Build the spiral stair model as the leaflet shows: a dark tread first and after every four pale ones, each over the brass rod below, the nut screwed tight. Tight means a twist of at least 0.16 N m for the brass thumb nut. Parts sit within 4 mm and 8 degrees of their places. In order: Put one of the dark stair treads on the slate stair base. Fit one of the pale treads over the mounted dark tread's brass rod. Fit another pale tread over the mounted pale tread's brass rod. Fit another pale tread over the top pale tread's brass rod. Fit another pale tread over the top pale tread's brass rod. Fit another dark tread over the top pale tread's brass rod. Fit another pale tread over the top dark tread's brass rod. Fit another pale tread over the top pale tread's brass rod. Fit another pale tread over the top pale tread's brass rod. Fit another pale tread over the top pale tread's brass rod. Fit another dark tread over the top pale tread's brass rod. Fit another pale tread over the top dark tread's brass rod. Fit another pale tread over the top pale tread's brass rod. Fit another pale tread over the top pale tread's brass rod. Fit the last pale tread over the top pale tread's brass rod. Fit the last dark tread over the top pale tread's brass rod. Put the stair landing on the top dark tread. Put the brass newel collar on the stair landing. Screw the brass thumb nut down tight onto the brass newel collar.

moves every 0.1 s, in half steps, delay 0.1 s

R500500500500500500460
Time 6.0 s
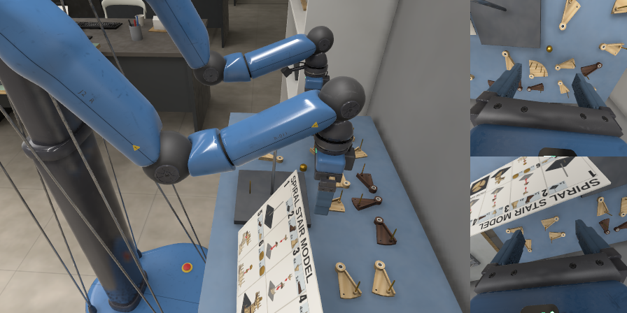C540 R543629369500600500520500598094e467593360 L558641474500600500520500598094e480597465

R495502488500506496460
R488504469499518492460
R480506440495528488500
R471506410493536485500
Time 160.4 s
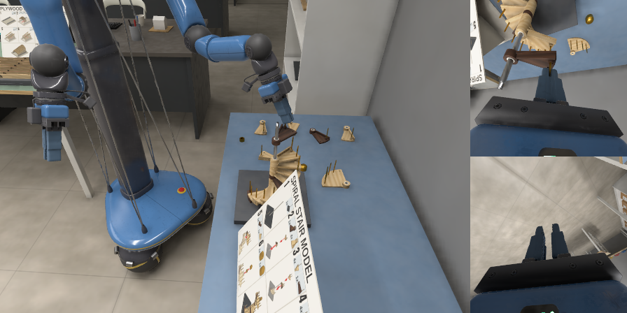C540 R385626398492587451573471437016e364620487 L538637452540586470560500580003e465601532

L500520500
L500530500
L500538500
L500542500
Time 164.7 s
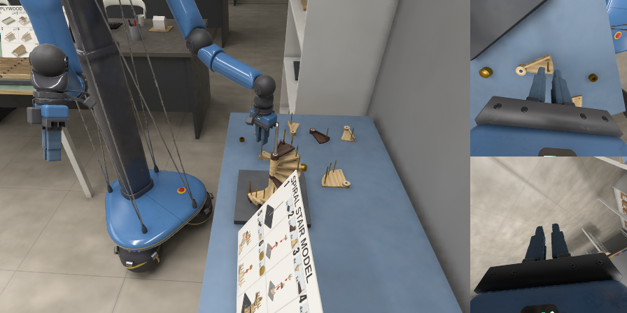C540 R385626398492587451573471437016e364620487 L522686493500600500431500572016e465608545

L500552500
L500560500
L502548499
L500528500
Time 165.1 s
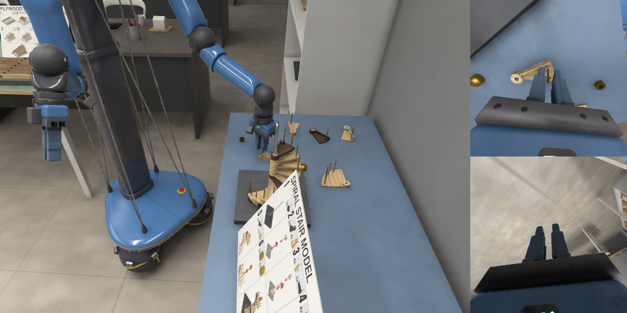C540 R385626398492587451573471437016e364620487 L522698493499600500431499573016e470603540

hold
L500502500
hold
hold
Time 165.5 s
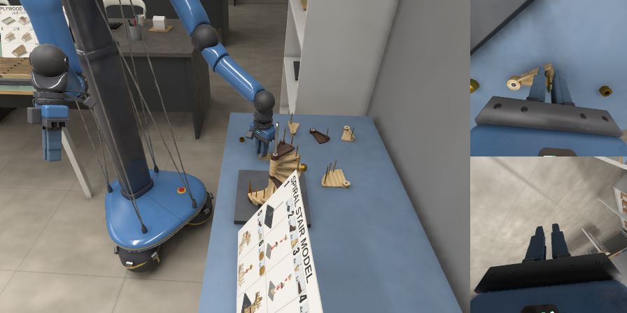C540 R385626398492587451573471437016e364620487 L522700493500600500431500573016e471602540

L500498500499500498484
hold
hold
hold
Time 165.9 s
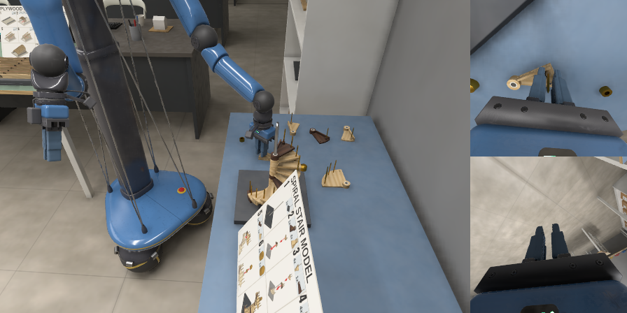C540 R385626398491587451573471437016e364620487 L522700493500600500431500573015e470603540

hold
hold
L500496500
L500476500
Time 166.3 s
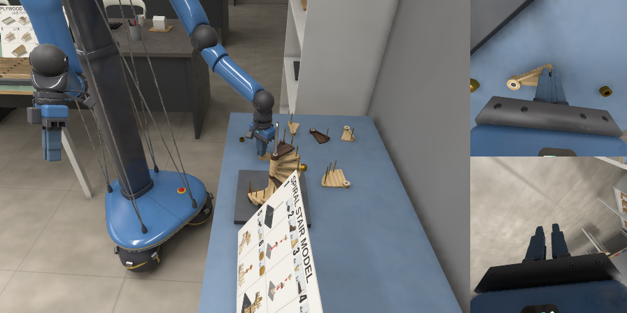C540 R385626398492587451573471437016e364620487 L522700493500600500431501573003e470603540

L500452500500502500500
L499424503501508502500
L500404504501518502500
L503408503500536500500
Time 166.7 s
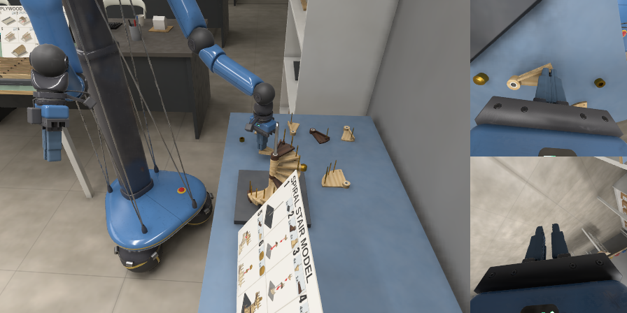C540 R385626398491587451573471437016e364620487 L522687493500600499435501576003e464608546

L506424499502554499500
L508438494503564501500
L509444487501566502500
L509444481501566502500
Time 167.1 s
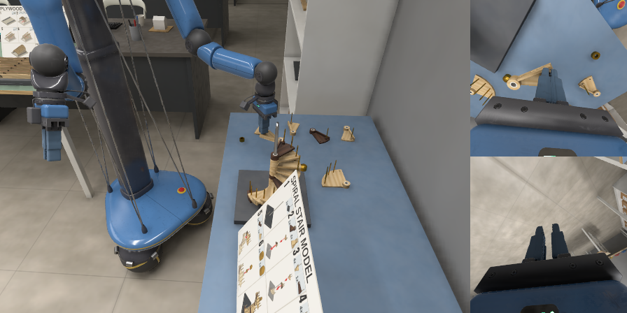C540 R385626398492587451573471437016e364620487 L524671492500600500472500596003e464608545

L509444476500566500500
L511438471500564500500
L510432465500560500500
L510424458500556500500
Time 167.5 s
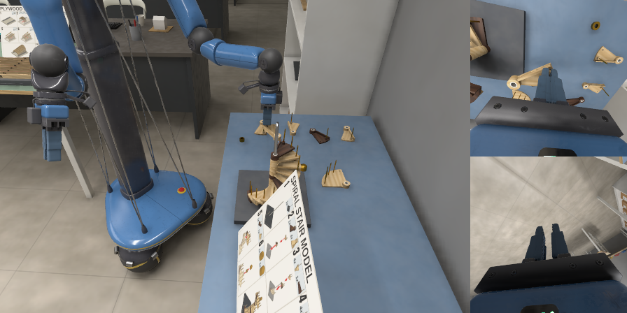C540 R385626398492587451573471437016e364620487 L526657486500600500521500598003e468604540

L510418454502552499500
L512412449502542499500
L511408447500528500500
L512404444500514500500
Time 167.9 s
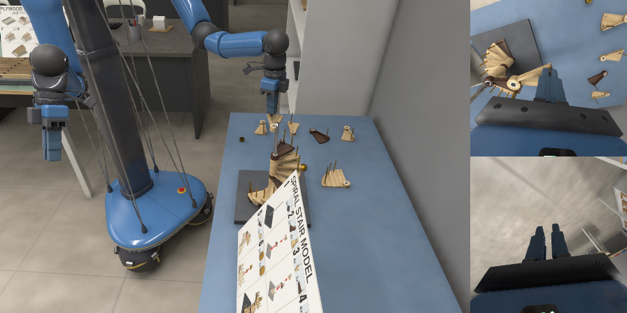C540 R385626398491587451573471437016e364620487 L529636474501600500556500583003e474595530

L509408443
L505426452
L503450468498500501500
L502474484
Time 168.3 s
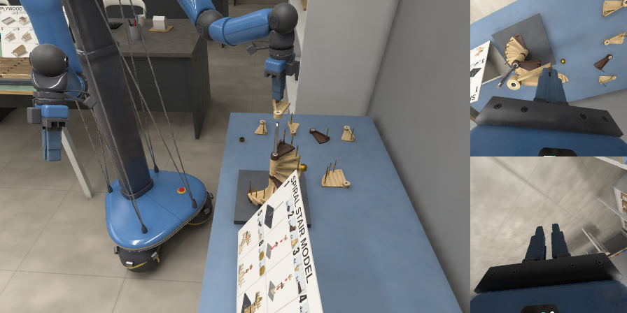C540 R385626398491587451573471437016e364620487 L530621464500600500557499582003e479583521

L500492496
L500500500500500500500
hold
L499500498
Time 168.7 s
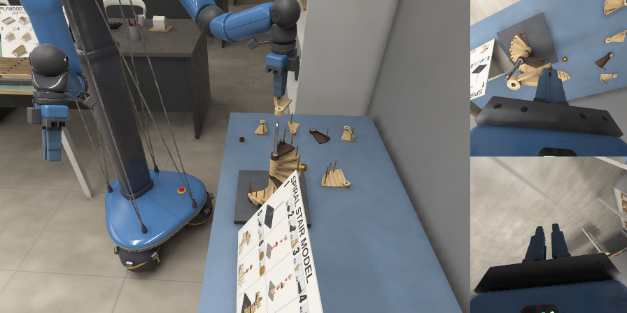C540 R385626398491587451573471437016e364620487 L530619463500600500557500582003e479583521

L496500486
L493500475
L492502473500498500500
L494506476
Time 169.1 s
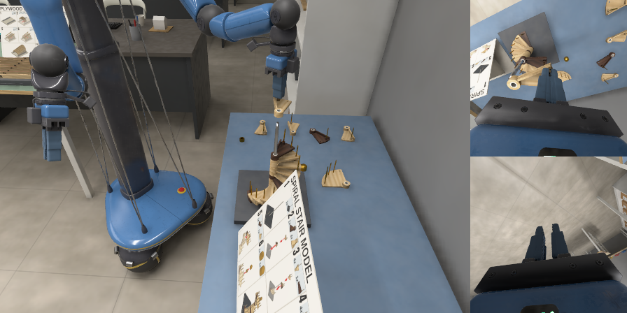C540 R385626398491587451573471437016e364620487 L529619459500600500557500582003e479580518

L496508482
L498508490499500498500
L499508498
L500512500
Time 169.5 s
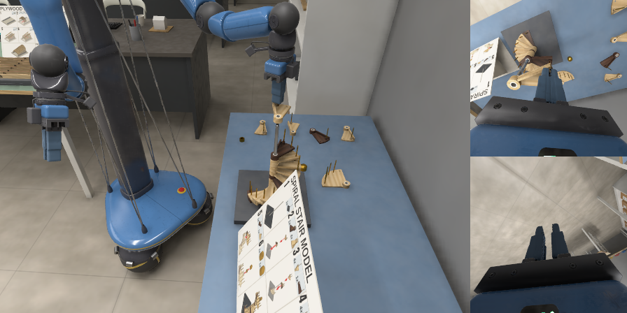C540 R385626398492587451573471437016e364620487 L528621456501600500557500583003e479579517

L500514500
L500514500
hold
hold
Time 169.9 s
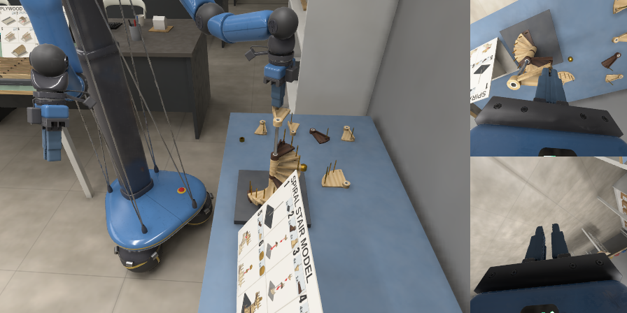C540 R385626398492587451573471437016e364620487 L529624456501600500556500583003e479579517

hold
L499518503
L498538501
L500552500
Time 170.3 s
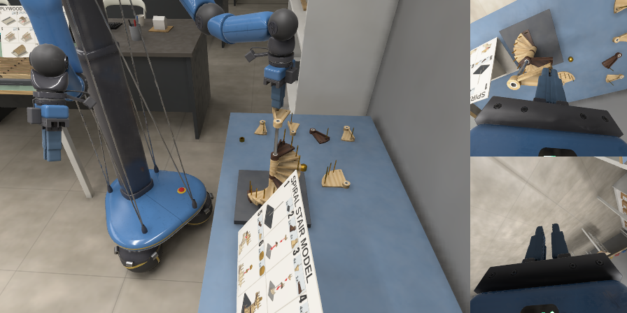C540 R385626398492587451573471437016e364620487 L528627456501600500556500583003e478580517

L500552500
L500532500
hold
hold
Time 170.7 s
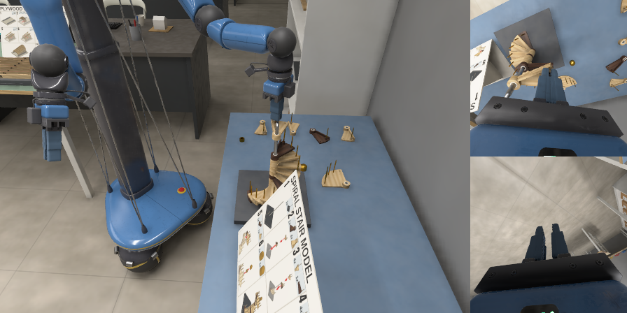C540 R385626398491587451573472437016e364620487 L529636456501600500556500583003e478581518

hold
hold
hold
L500508500500498500500
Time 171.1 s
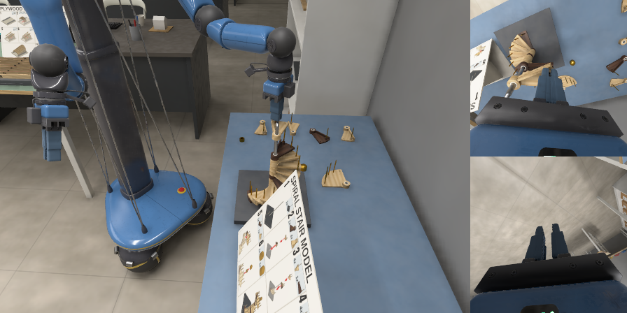C540 R385626398492587451573471437016e364620487 L528636456501600500556500583003e478581518

L498514501
L498518501
L500520500
L500530500
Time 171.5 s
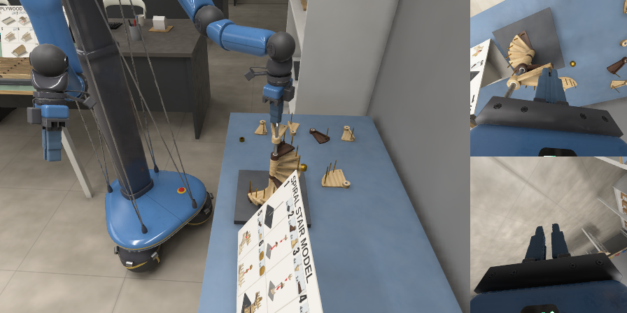C540 R385626398492587451573471437016e364620487 L528640456501600500556500583003e478581518

L502540499500502500500
L502542499499504498500
L503538501497504499500
L500530500
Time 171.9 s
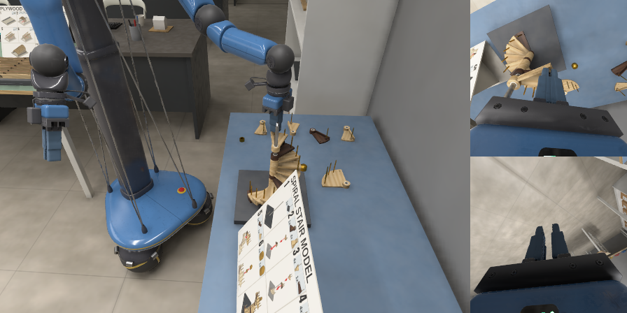C540 R385626398492587451573471437016e364620487 L529649456501600500558500582003e478581518

L500516500
L500506500
hold
L500500500502500499500
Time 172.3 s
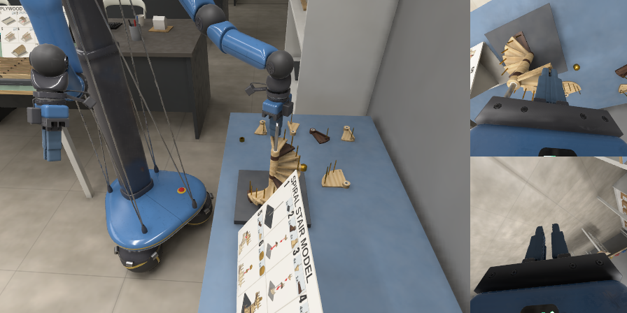C540 R385625398492587451573471437016e364620487 L529651456501600499558500582003e478581518

hold
hold
L500502500500500500513
hold
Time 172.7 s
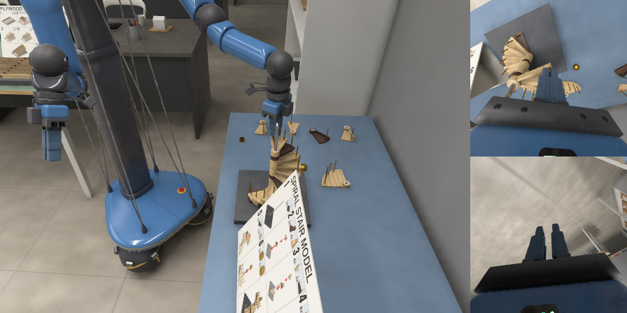C540 R385626398492587451573471437016e364620487 L529651456501600499558500582003e478580517

hold
hold
hold
hold
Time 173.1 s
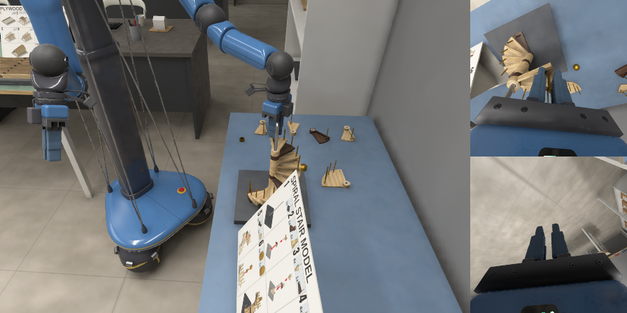C540 R385626398491587451573472437016e364620487 L529651456501600500558500582016e478580517

L498496501
L499478503
L501458502
L500442500
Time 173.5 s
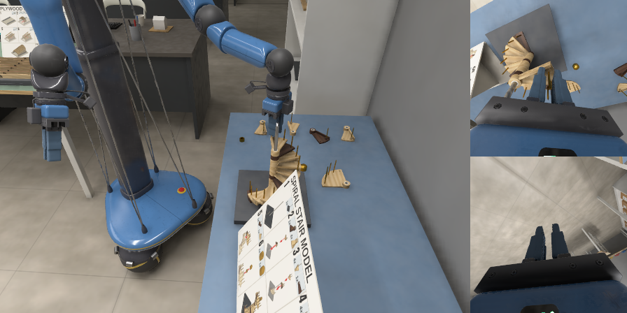C540 R385626398491587451573471437016e364620487 L529645456501600499558500582016e478581518

L502436504
L509446529498494495500
L518462560493490490500
L524490588492488488500
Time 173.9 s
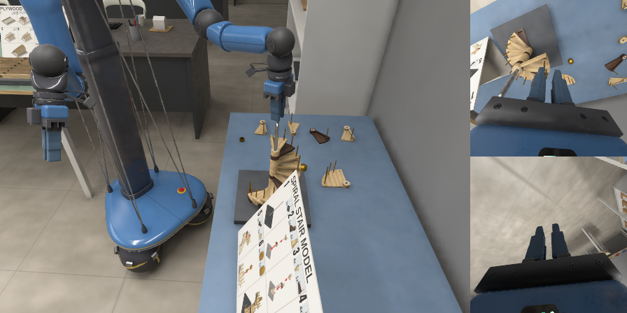C540 R385626398492587451573472437016e364620487 L531635462505600497555500584016e476589524

L529514603492488488500
L531530607492488488500
L530534605494488487500
L529538603495488489500
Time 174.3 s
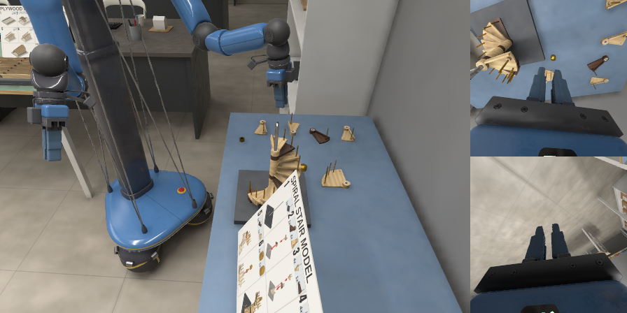C540 R385625398492587451573471437016e364620487 L538641488517598491546500589016e470603541

L528542601495490489500
L527544600494490487500
L527546600496488486500
L527550598496488486500
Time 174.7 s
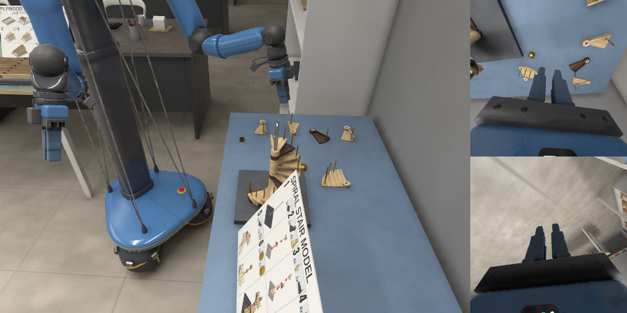C540 R385626398492587451573471437016e364620487 L544649507525596489539500592016e463612555

L527552598496490486500
L525556594496490486500
L524558592496488486500
L525562590496488486500
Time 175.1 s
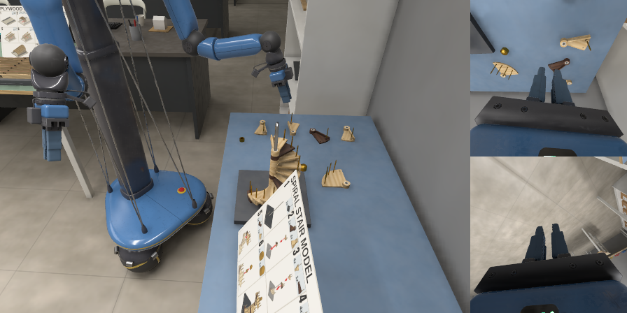C540 R385626398492587451573471437016e364620487 L549662529535593488531500595016e455616566

L523566586496488486500
L524572581495488485500
L523574575497488484500
L518562555500490489500
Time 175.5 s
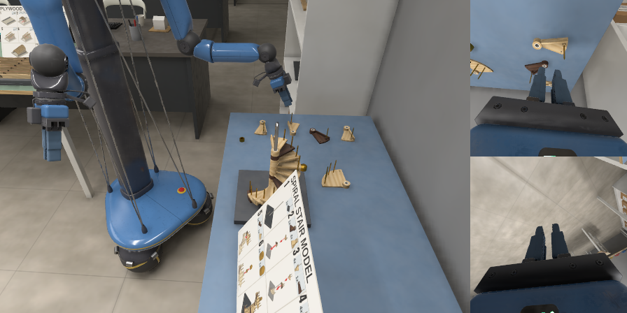C540 R385626398492587451573471437016e364620487 L555678547546588489522500597016e450618571

L512546532499494494500
L508524512
hold
L500498500
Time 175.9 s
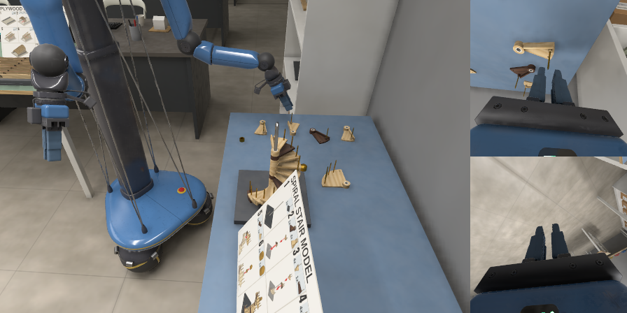C540 R385626398492587451573471437016e364620487 L557684551549587490520500598016e451618572

hold
L500502500
L505514498
L514528496
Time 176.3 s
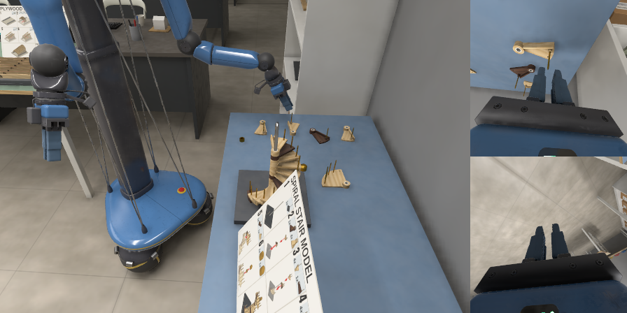C540 R385626398492587451573471437016e364620487 L557685551549587490520500598016e452618572

L520542495
L524550494
L517540494
L510522498
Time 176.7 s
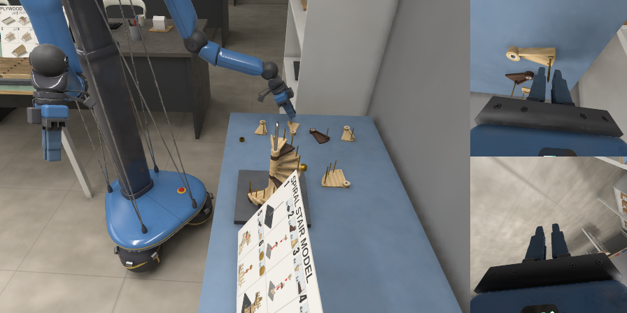C540 R385626398491587451573471437016e364620487 L562695550549587490520500598016e460615570

L503510501
hold
L500498500
hold
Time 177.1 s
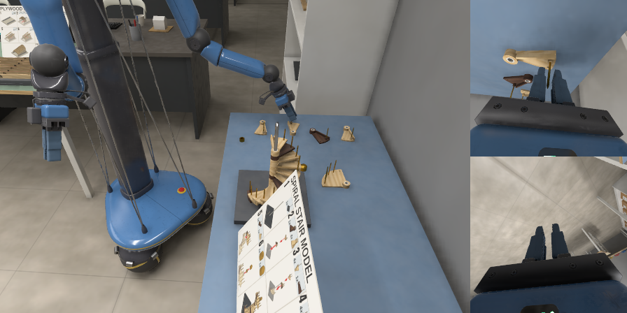C540 R385626398492587451573471437016e364620487 L562696550549587490520500598016e461615570

hold
hold
L500500500500500500484
hold
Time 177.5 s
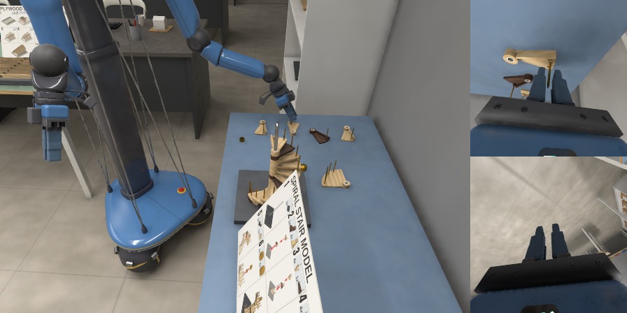C540 R385626398491587451573471437016e364620487 L562696550549587490520500598016e461615570

hold
hold
hold
hold
L500486500
